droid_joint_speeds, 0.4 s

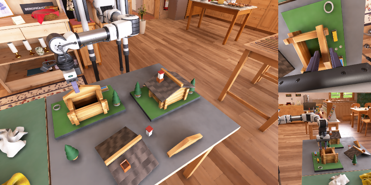R joints -16 92 90 90 88 91 7, 730 -268 939, 0 1 -100, -99 -16 0, 31. Torso joints 665. Base. Camera 1313 -154 1372, -69 26 -67, 35 94 0

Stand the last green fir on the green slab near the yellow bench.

[0.01, 0.12, -0.11, -0.04, -0.12, 0.12, 0.02, 0.72, -0.001, 0.000, 0.000, 0.000]
